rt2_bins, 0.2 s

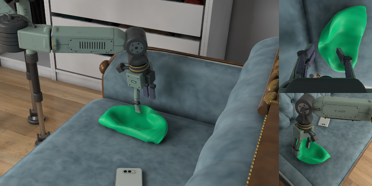R 666 462 81, -16 20 -97, 62 -74 -26, 68. Camera 1656 62 698, -82 32 -48, 35 94 2

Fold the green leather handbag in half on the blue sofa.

0 137 117 155 128 128 128 36
